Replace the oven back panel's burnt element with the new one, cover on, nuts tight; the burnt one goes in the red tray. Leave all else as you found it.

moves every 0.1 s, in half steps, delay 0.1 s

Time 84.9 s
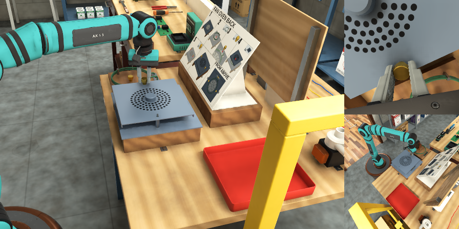C536 R477668533501600500401501490024

R496498499500348500500
R497498498500346500500
R496498499500346500500
R497498500500346500500
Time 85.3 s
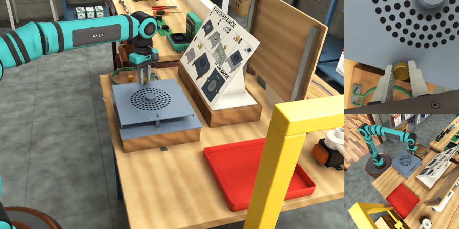C536 R477668533500600501441501420024

R497498499500354500515
R498498498500392500510
hold
hold
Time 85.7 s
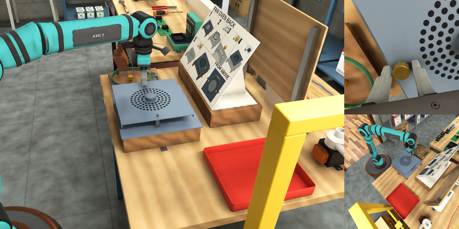C536 R476668533500600500515500401037

R498498500500502500500
R498498500500546500500
R498498500500592500500
R498498500498628500500
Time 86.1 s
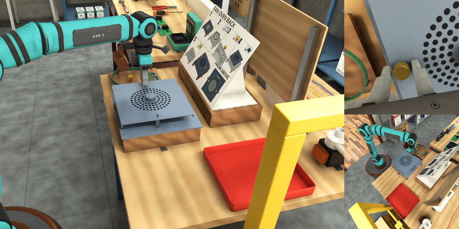C536 R476669533500600500520500402034

R498498498498644500500
R498498498500650500500
R497496499500652500500
R497496499502652499500
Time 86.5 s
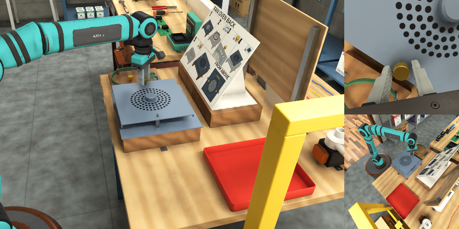C536 R476669533500600500450500413034

R499496499500652500500
R498498499500652500500
R498498499500652500500
R498498500500652500500
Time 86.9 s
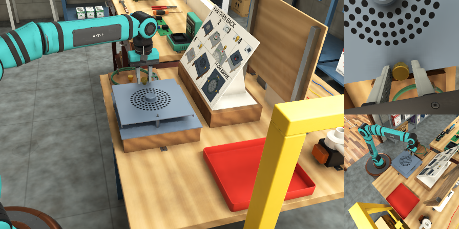C536 R476668533500600500405500469034

R498498500500652498500
R498498498500652498500
R499498498499654498500
R499496498500654500500
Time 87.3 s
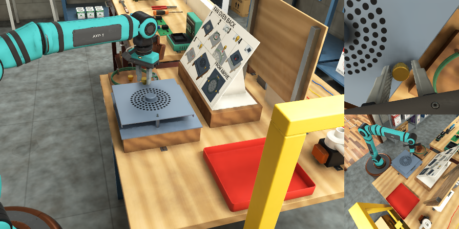C536 R476669533500600500419500558034

R499496499500652500500
R498498499500652500500
R498498499500652500500
R498498500500652500500
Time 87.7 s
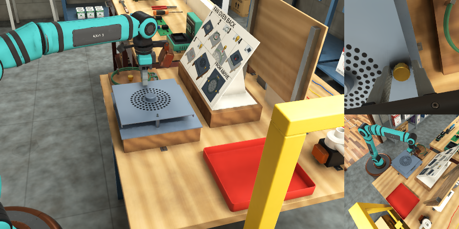C536 R476668533500600500489500599034

R498498500500652500500
R497498499500652500500
R499498498498652501500
R499496499499652501500
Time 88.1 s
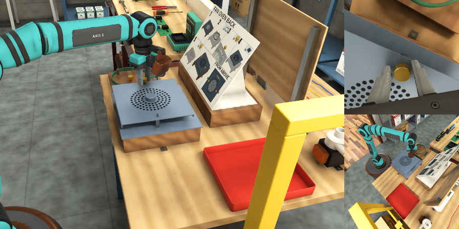C536 R476669533500600501567500575034

R498496499499644502500
R498498499500606500500
R498498500500560500500
R498498500500524500500
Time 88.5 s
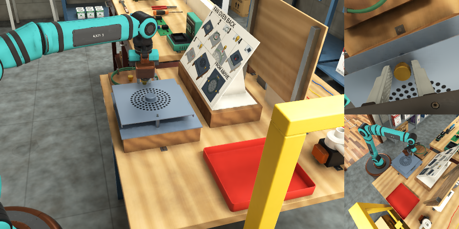C536 R476668533500600500600500506034

hold
hold
hold
hold
R498498498500500500466
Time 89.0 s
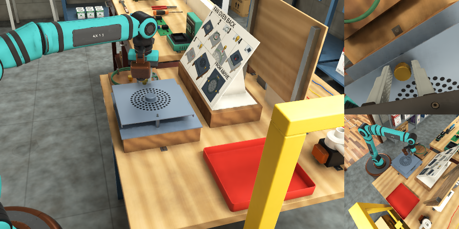C536 R476669533500600500600500495034

hold
hold
hold
R496498498500474500500
R496498498500430500500
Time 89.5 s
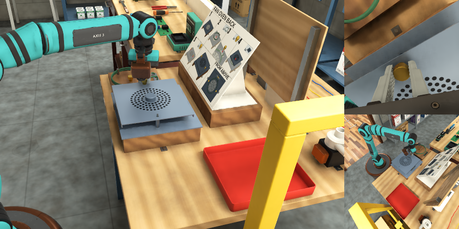C536 R477669533500600500600500495024

R496498498500388500500
R496498500500362500500
R496498499500350500500
R496498498500346500500
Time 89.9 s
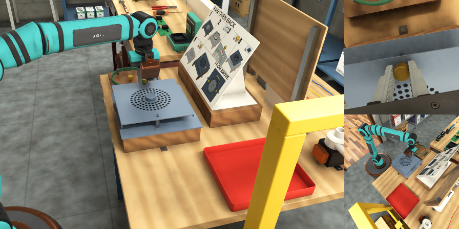C536 R477669533500600500591500541024

R496498499500346500500
R496498498500346500500
R497498499500346500500
R496498499500346500500
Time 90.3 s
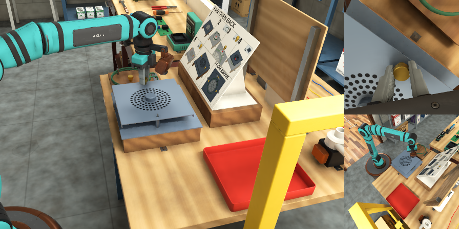C536 R477668533500600500531500595024

R496498500500346500500
R496498500502346500500
R496498499502346501500
R496498500500346500500
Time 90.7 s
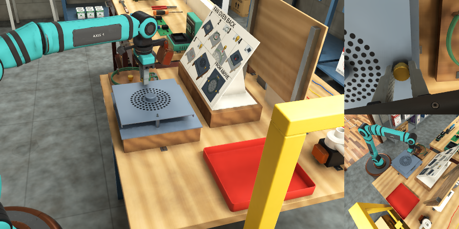C536 R477668533500600500450500587024

R497498500500346500500
R496498501500346500500
R496498500500346500500
R496498501500346500500
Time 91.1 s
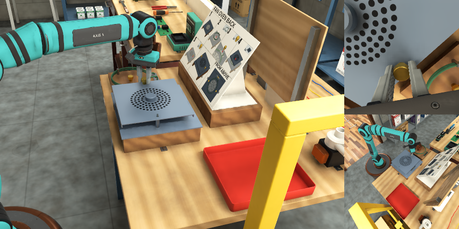C536 R477668533500600500402500521024

R496498500500348500500
R496498499500348500500
R496498500500346500500
R496498499500346500500
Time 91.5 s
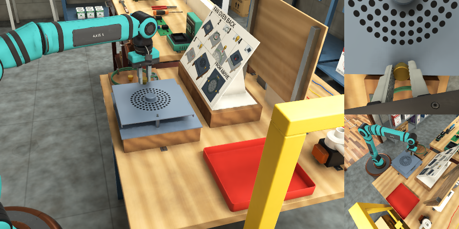C536 R477668533501600500419500442024

R494498500500346500500
R496498500500346500500
R496498499500372500514
R496498500500416500510
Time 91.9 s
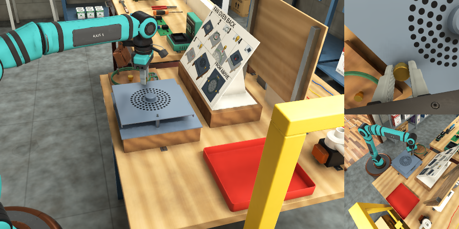C536 R477668533500600500489500401024

hold
hold
hold
R496498499500498500500
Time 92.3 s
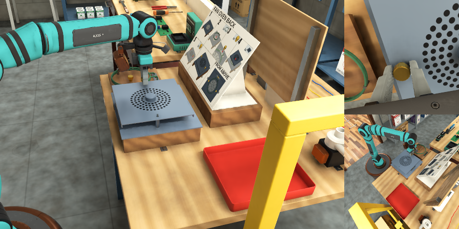C536 R477668533500600500525500403034

R499498498500524500500
R499498498500568500500
R498498500500612500500
R498498500500638500500
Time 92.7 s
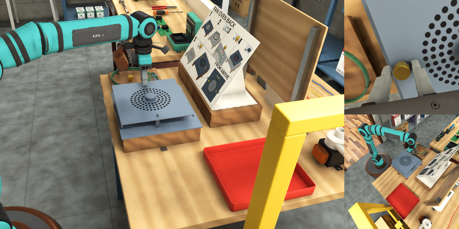C536 R476668533500600500515500401034

R498498500500648500500
R498498498500652500500
R499498498500652500500
R499498498500652500500
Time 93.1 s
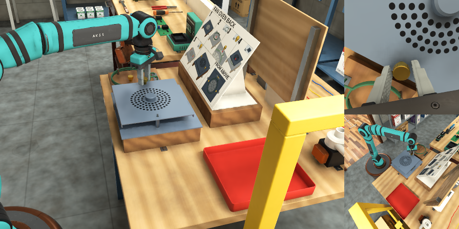C536 R476669533500600500441500419034

R499498499500652500500
R498498499500652500500
R496496499501654498500
R498496498500652498500
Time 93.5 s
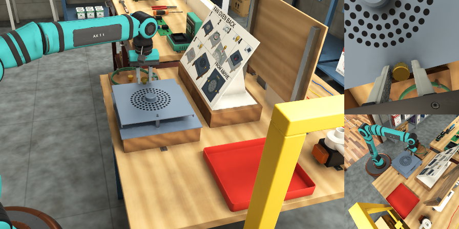C536 R476669533500600500401500489034

R498496498500652498500
R497498499500652500500
R497498499500652500500
R497498500500652500500
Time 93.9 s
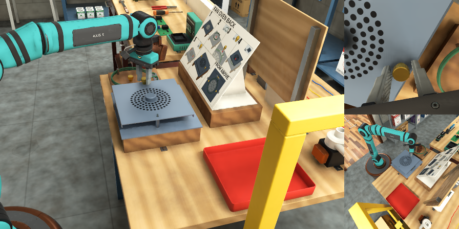C536 R476668533500600500425500567034

R498498499500652500500
R498498499500652500500
R498498500500652500500
R498496500498652500500
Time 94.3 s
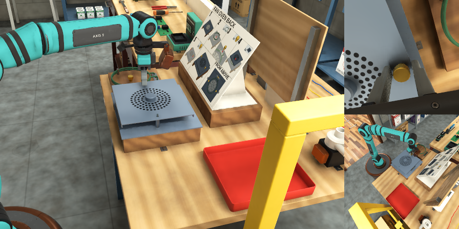C536 R476669533500600500499500600034

R500496498498652500500
R499498498497652499500
R499498498499652498500
R499498499500654500500
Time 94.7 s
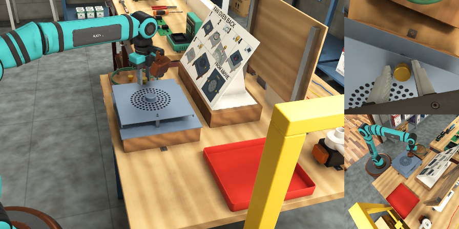C536 R476668533500600500574500568034

R498498499500628500500
R498498499500584500500
hold
hold
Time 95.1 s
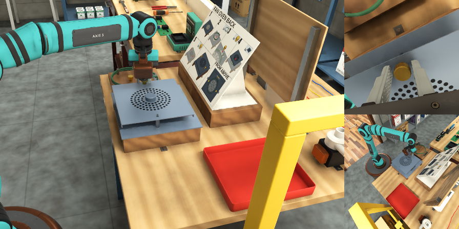C536 R476669533500600500600500501034

R498496500500502500466
hold
hold
hold
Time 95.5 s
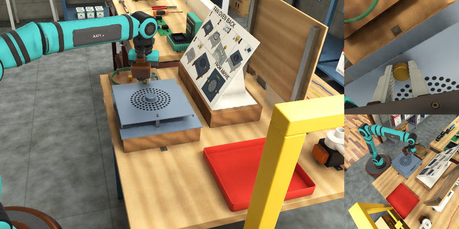C536 R477669533500600500600500495024

R496498500500474500500
R496498500500430500500
R496498500500388500500
R496498500500360500500
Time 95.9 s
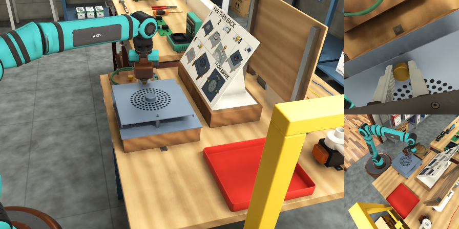C536 R477669533500600500599500514023

R496498499500350500500
R496498500500346500500
R496498499500346500500
R494498500500346500500
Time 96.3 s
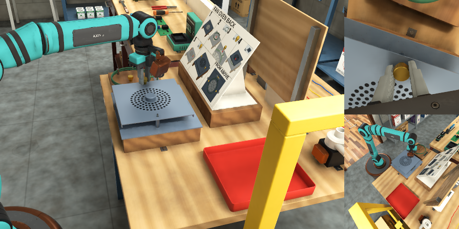C536 R477669533500600500559500581023

R496498500500346500500
R496498499500346500500
R496498500500346500500
R496498500500346500500
